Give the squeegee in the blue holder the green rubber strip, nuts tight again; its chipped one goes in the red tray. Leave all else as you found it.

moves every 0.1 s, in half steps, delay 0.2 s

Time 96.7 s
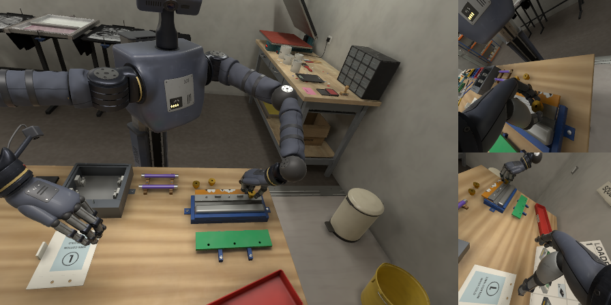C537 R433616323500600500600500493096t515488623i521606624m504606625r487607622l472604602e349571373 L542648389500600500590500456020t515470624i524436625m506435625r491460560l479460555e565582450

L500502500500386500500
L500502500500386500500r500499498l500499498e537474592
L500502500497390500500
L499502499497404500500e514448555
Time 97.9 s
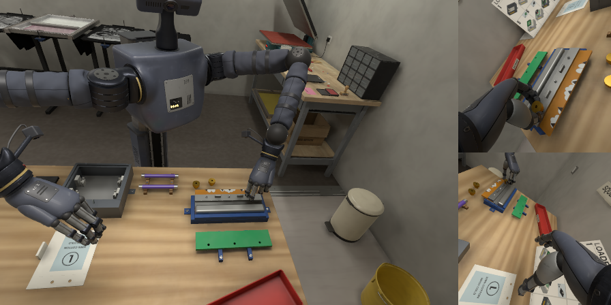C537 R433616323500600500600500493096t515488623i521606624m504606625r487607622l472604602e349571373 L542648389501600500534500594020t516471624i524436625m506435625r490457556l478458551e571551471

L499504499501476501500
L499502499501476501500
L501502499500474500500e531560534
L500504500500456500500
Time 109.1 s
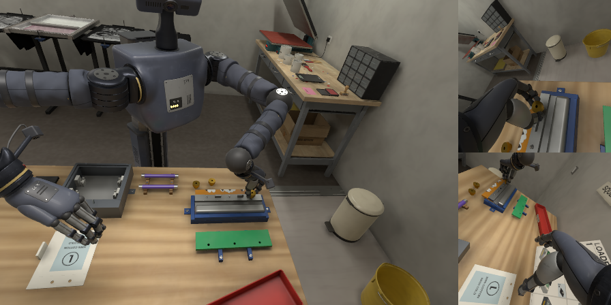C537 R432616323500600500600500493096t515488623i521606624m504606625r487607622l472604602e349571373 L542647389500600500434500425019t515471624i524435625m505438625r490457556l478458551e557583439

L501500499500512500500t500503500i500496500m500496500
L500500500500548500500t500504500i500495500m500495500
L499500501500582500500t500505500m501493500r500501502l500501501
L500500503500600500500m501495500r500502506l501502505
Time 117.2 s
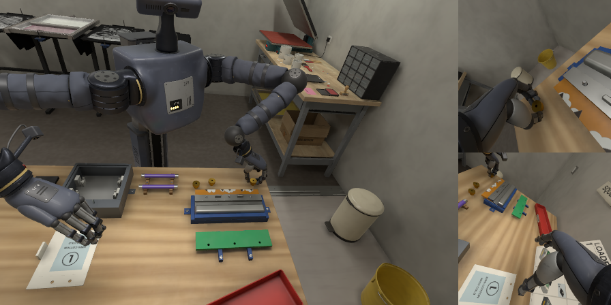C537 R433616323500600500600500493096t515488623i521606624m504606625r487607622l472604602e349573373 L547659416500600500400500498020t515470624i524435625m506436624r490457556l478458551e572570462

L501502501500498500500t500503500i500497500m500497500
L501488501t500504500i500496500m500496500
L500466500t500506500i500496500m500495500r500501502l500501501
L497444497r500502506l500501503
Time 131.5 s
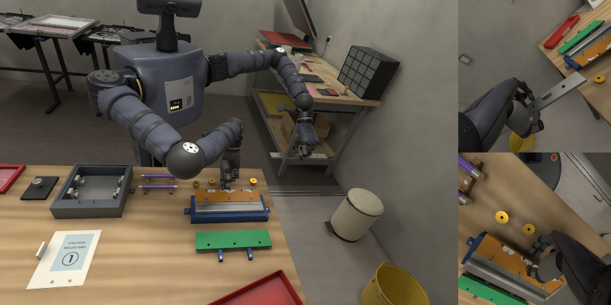C537 R520656398511550414493587550023t515527624i524566625m506566625r490540566l478539559e485594359 L589634430502599485487515598013t517473607i518434608m507455563r490458556l478459551e567572536

R501502484489500497500t500503500i500496500m500497501r500499500
R500502500479500496500t500502501i500497501m500497501r500500501
R499502504483500498500i500496500m500496500
Rt500503500i500495500m500495500
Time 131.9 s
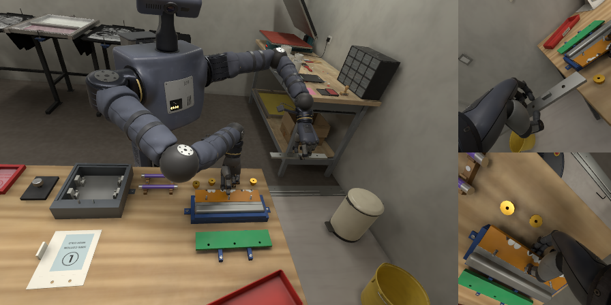C537 R521656394512546412494589545018t515530624i524563625m506563625r490540566l478539559e486594359 L589634430502599485487515598013t517473607i518434608m507455563r490458556l478459551e567572536

Rt500505500i500494500m500495500
Rt500505500i500495500m500501500
Rt500504500i500500499
Ri500501499
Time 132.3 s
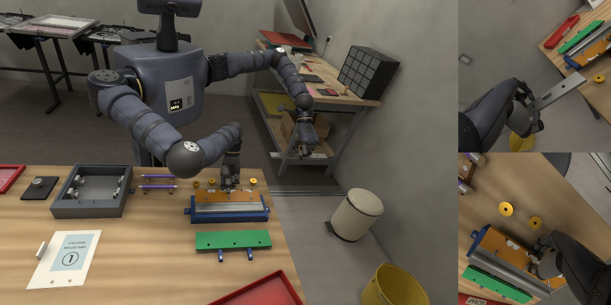C537 R521656394513541410495591541009t515534624i524558626m506559626r490540567l478539559e487594360 L589634430502599485487515598013t517473607i518434608m507455563r490458556l478459551e567572536

Rt500509497i499492498m500494498r500500498
R500502497499500499500t502518493i497486496m500488496r500500497l501500497
Rt503525488i496482493m499484493r500500497
R500500497499502499500m499486493r500500497
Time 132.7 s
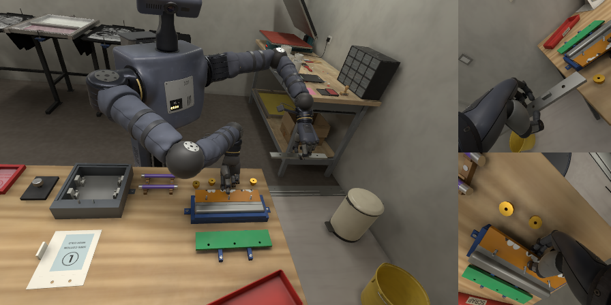C537 R521656394512541410495591541006t515538624i524558626m506559625r490540566l478539559e487594360 L589634430502599485487515598013t517473607i518434608m507455563r490458556l478459551e567572536

Rt503524489r500500497l501501498
Rr500500497l501501498
Rm499487494r500500497l500501498
Rr500500497l500500498
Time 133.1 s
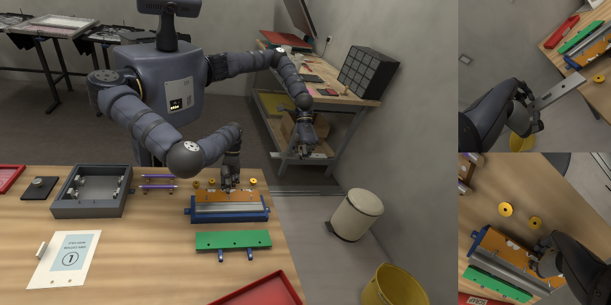C537 R521656394512541409496591541003t515539623i523556625m506557624r490540562l479539556e487594360 L589634430502599485487515598013t517473607i518434608m507455563r490458556l478459551e567572536

R500500497492500500500
R500498497484498499500r500501497l500501498e510512518
R500496497479498499500e509528522
R500496497477500498500e508532524
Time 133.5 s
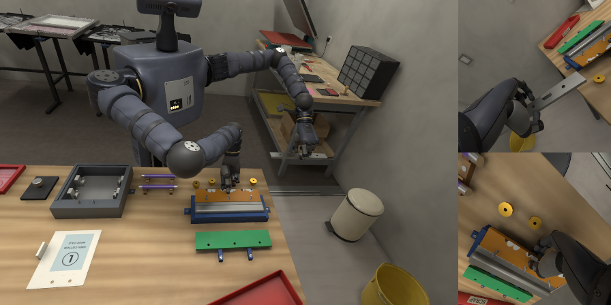C537 R520656394512539409496592539003t515539623i523556625m506557625r490540559l479540553e487594361 L589634430502599485487515598013t517473607i518434608m507455563r490458556l478459551e567572536

R500494497477500498500i498485494r499501499l500501499e508524521
R500494497479500496500
R500492500482500496500m500490495r500501499
R500492500486500498500e516482518
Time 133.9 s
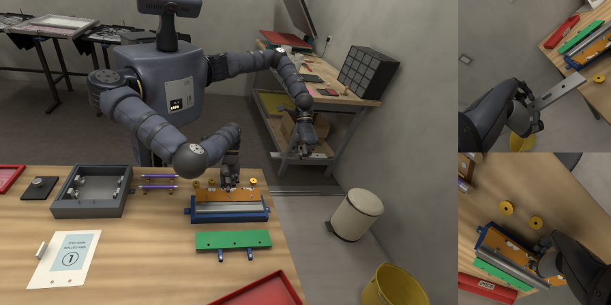C537 R521654394513523404496597523002t515538624i523555625m506555624r490541557l478542551e490600367 L589634430502599485487515598013t517473607i518434608m507455563r490458556l478459551e567572536

R499490499490500499500e515476514
R499490499493500499500e510480510
R499488499e507484507
R499486499e504484501
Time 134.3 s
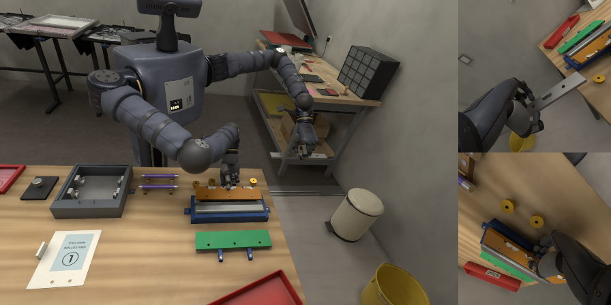C537 R521652394513513402498599513002t515538624i523555625m507555624r490542556l478542551e493596370 L589634430502599485487515598013t517473607i518434608m507455563r490458556l478459551e567572536

R500484500e504484501
R500482500e504482501
R499478501e503478497
R499478501t503526488i497487495r499501500e504476501
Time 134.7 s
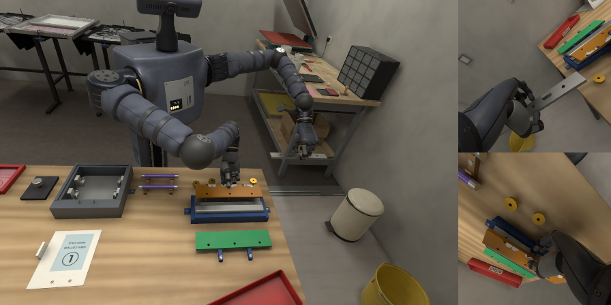C537 R521649394514512402498599512002t515538624i523554625m507555624r490542556l478542551e493592370 L589634430502599485487515598013t517473607i518434608m507455563r490458556l478459551e567572536

R500484500
Li502511494r499499499
hold
hold
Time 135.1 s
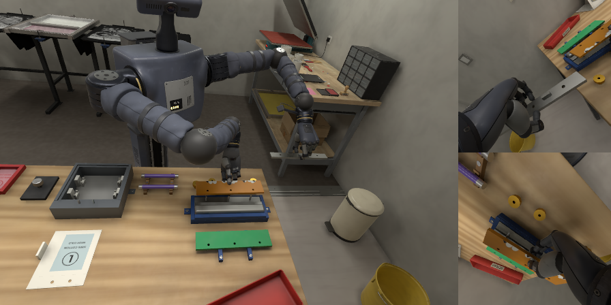C537 R521645394514513402498599512002t515538624i523555625m507555624r490543556l478542551e494589370 L589634430502599485487515598013t517473607i518434608m507455563r490458556l478459551e567572536

R497502500
R497498500
R500482500503504500500e501482499
R501466499506510500500e500474494
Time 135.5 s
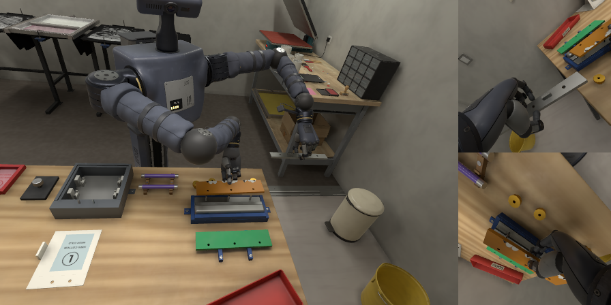C537 R521645394514512402498599512002t515538624i523555625m507555624r490543556l478542551e494589369 L589634430502599485487515598013t517473607i518434607m507455563r490457556l478458551e567572536

R504462490513520501500e491478480
R505466480518526501500e484484471
R506476470521530501500
R507482463523532499500e476482464
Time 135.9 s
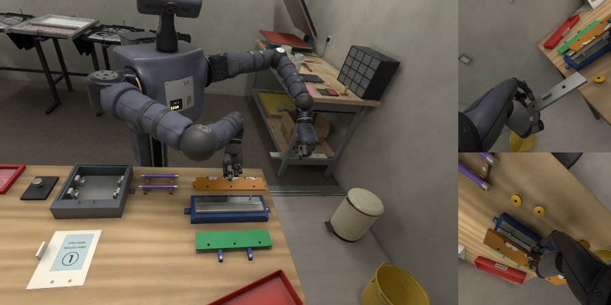C537 R521638393504519402499598519002t515538624i523555625m507555624r490543556l478542551e492584366 L589634430502599485487515598013t517473607i518434607m507455563r490457556l478458551e567572536

R509486459521532498500e476462464
R509488459520530497500e475448468 Le500500500
R506492459521530495500e475448471
R506492459521532492500m498491496e469464466
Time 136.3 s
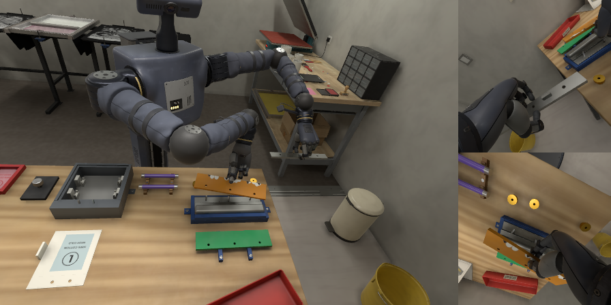C537 R522635385482535408506594534002t515538624i523555625m507555624r490543556l478542551e487578358 L589634430502599485487515598013t517473607i518434607m507455563r490457556l478458551e567572536

R507492457521532492500e465486464 Le501500499
R506494456521530492500
R506494456520530491500
R504494457518530490500
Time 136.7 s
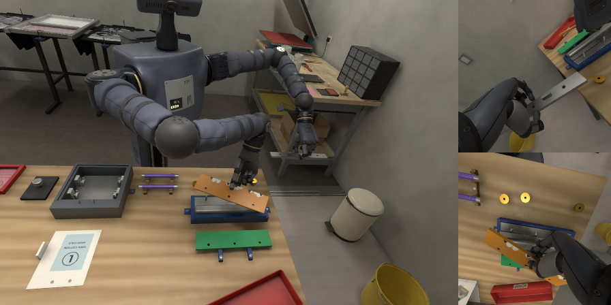C537 R522634377464549421520587545002t515538624i523555625m505555624r490543556l478542551e480573351 L589634430502599485487515598013t517473607i518434607m507455563r490457556l478458551e567572536

R504496457517530488500
R504496457518532487500i498486494m501492497
R503496456518532487500
R504496455517530485500
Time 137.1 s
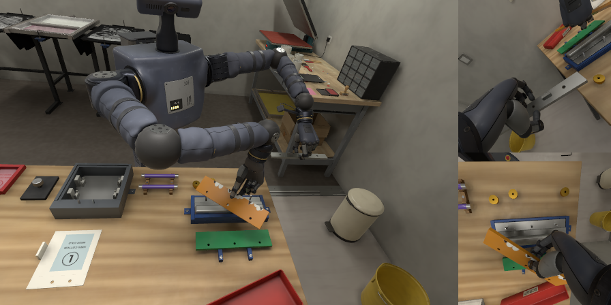C537 R523633369453563438537578550002t515538624i523555625m505555624r490543556l478542551e472575344 L589634430502599485487515598013t517473607i518434607m507455563r490457556l478458551e567572536

R503496456514530485500t503526488i498487494m499490495
R503496456512530484500
R503498456514530483500
R502498458512530481500i497489496
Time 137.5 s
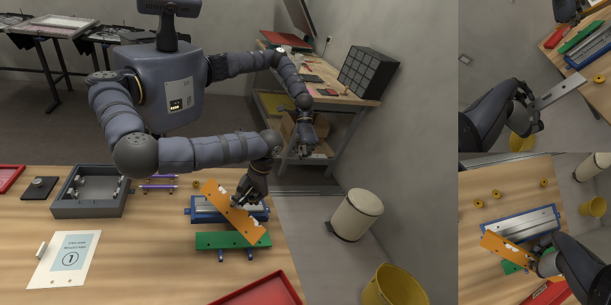C537 R524633360448574458556567548002t515538624i524554625m506556625r490543556l478542551e463577338 L589634430502599485487515598013t517473607i518434607m507455563r490457556l478458551e567572536

R502496458512532481500
R500496456509532481500
R500496456509530481500
R502496458508530480500
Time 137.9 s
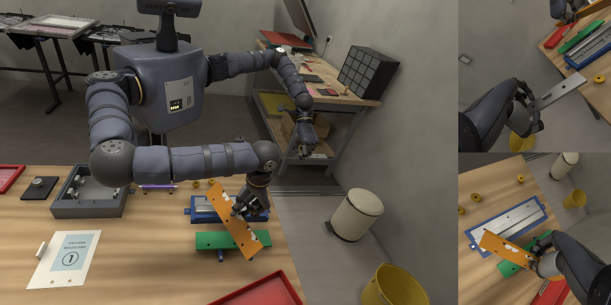C537 R525632351451584477575554539002t515538624i525554625m506556625r490543556l478542551e453579333 L589634430502599485487515598013t517473607i518434607m507455563r490457556l478458551e567572536

R502496458506530479500
R499498458506530479500
R499498458504532479500
R500498459504532479500t505526488i496488495
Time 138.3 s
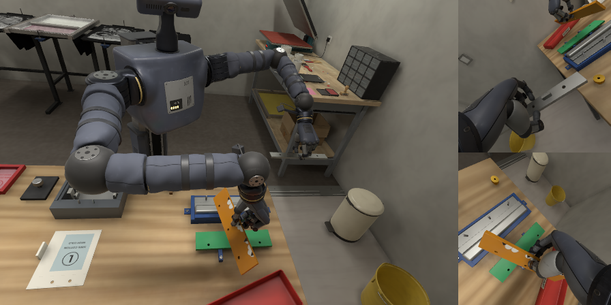C537 R526632343461592492589540523002t515538624i525554625m506556625r490543556l478542551e444582330 L589634430502599485487515598013t517473607i518434607m507455563r490457556l478458551e567572536

R499498460502530477500
R499498460501530479500
R499496460499530477500
R499498460499530477500
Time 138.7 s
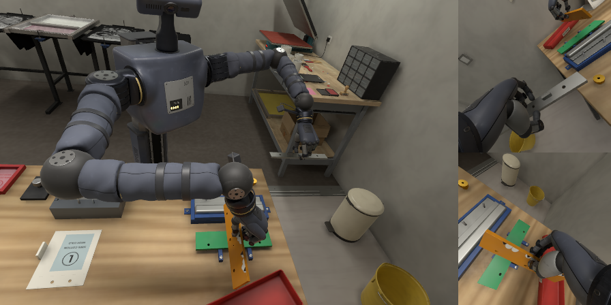C537 R526631334475597502597525502002t515538624i524554625m506556625r490543556l478542551e434584328 L589634430502599485487515598013t517473607i518434607m507455563r490457556l478458551e567572536

R499498460498532479500
R500498462495532479500
R500498462494530478500
R499500463492530479500
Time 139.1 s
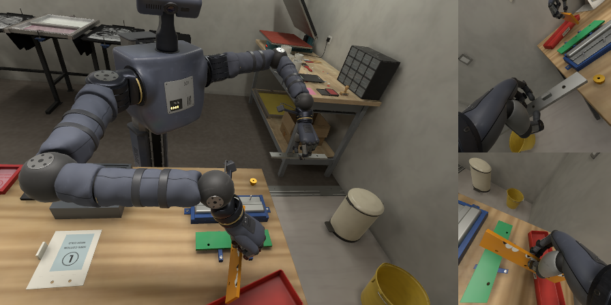C537 R527631327490599505598511482002t515538624i524554625m506556625r490543556l478542551e428585328 L589634430502599485487515598013t517473607i518434607m507455563r490457556l478458551e567572536

R499500463492532479500
R500500462491532480500
R502500463491530480500
R502502463490530482500e489504500
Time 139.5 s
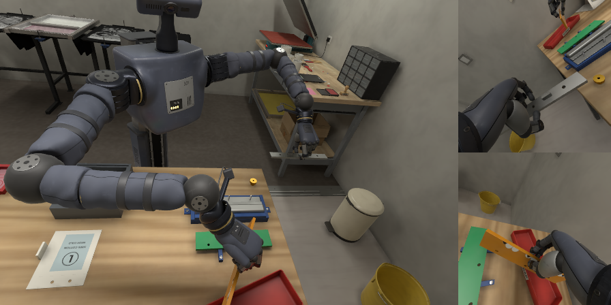C537 R527631318508600499590493458002t515538624i524554625m506556625r490543556l478542551e420587328 L589634430502599485487515598013t517473607i518434607m507455563r490457556l478458551e567572536

R500504465487530482500
R503502465487532482500
R503506465487532482500
R505506466485532483500
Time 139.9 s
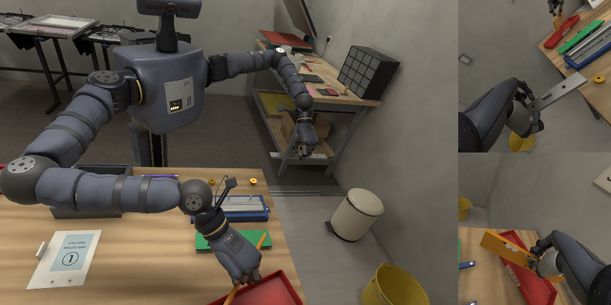C537 R528631309520597488577477440002t515538624i524554625m506556625r490543556l478542551e419590328 L589634430502599485487515598013t517473607i518434607m507455563r490457556l478458551e567572536

R506508467484532485500
R509512467483530486500
R509518470481530488500
R512520473481530488500
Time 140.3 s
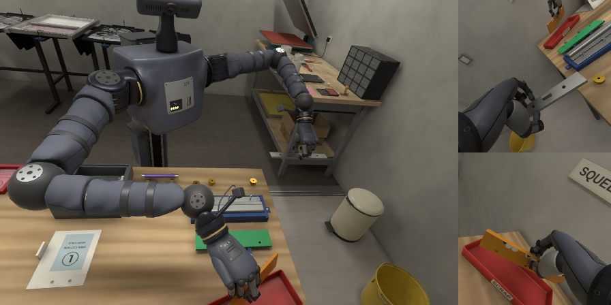C537 R530632301527592473557462428002t515538624i524554625m506556625r490543556l478542551e422595329 L589634430502599485487515598013t517473607i518434607m507455563r490457556l478458551e567572536

R513522474487522490500
R513522477493510496500
R507514484
R501506496
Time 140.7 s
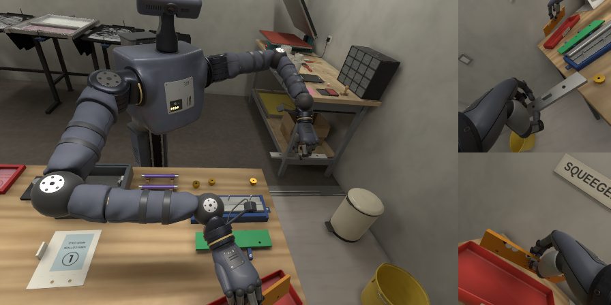C537 R533636295527587458541450423002t515538624i524554625m506556625r490543556l478542551e428601330 L589634430502599485487515598013t517473607i518434607m507455563r490457556l478458551e567572536

hold
R499500501500500500500
R499502501500502500500
R500516503500506500500t505526488i497487494
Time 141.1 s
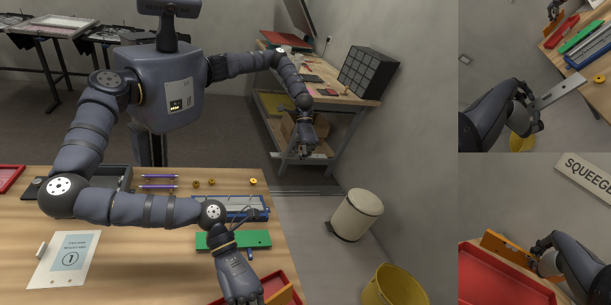C537 R533637293527586457541450424002t515538624i524554625m506556625r490543556l478542551e429601330 L589634430502599485487515598013t517473607i518434607m507455563r490457556l478458551e567572536

R503530506500512500500
R503540506500514503500e526512508
R500542503500512503500
R499540501
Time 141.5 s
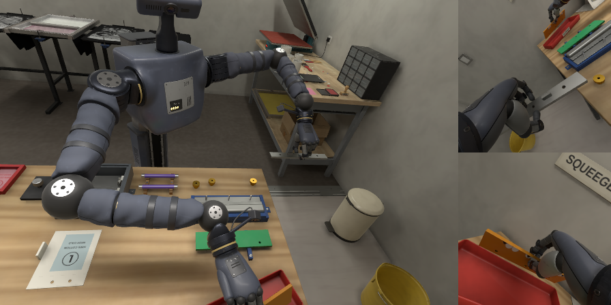C537 R533640294525586456537450422002t515538624i524554625m506556625r490543556l478542551e431603331 L589634430502599485487515598013t517473607i518434607m507455563r490457556l478458551e567572536

R497540500
R500528500
R499520501
R500510503
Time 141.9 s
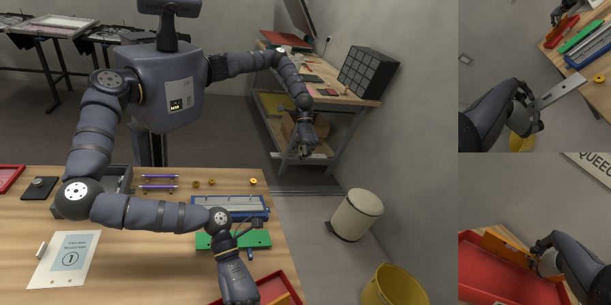C537 R533650294522587455534450420002t515538624i524554625m506556625r490543556l478542551e434607333 L589634430502599485487515598013t517473607i518434607m507455563r490457556l478458551e567572536

Rt504520492i497490496m500492497
R499502504504498501500t501507498i499497499m500497499
R495504509507498504500t500499500i500501500m500501500
R493504510507498504500t500498500i500502500m499502500
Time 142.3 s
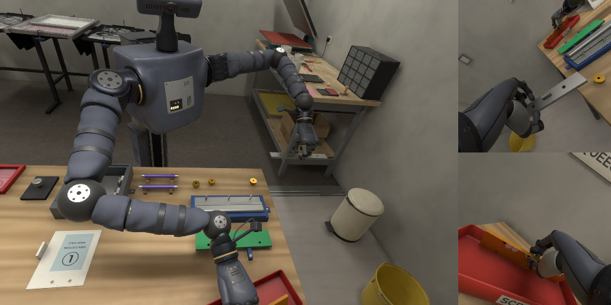C537 R534652294522587455534450420002t515538624i524554625m506556625r490543556l478542551e434608333 L589634430502599485487515598013t517473607i518434607m507455563r490457556l478458551e567572536

R492504512507498504500t500498500i500503500m500504500
R495504511509498505500t500497500i500504500m500505500
R495504511509498505500t500491500i500511500m500509500r500499502l501498502
R495504511509498505500t500490499m500507500r500498506l500499502
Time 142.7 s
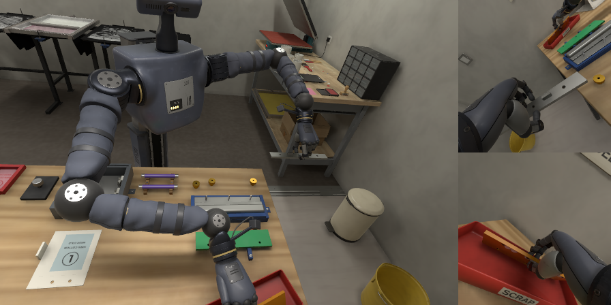C537 R532653297520590461536456418009t515534624i524557625m506559625r490543556l478542551e433607333 L589634430502599485487515598013t517473607i518434607m507455563r490457556l478458551e567572536

R493504510507498504500t500491499r500499504l501498505
R495504511507498504500l500499504
R495506511509498505500r500500502l500499502
R493504510509498505500l500500502
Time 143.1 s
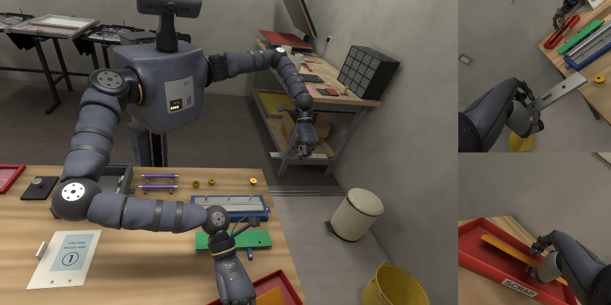C537 R531654299517593466539462416029t515523624i524567625m506567625r490541561l479540555e432606333 L589634430502599485487515598013t517473607i518434607m507455563r490457556l478458551e567572536

R493504510509498505500t500503501r500500502
Rt500504501r500500502
R497504503501498501500t500503501r500500502l501500502
R499502501r500500502
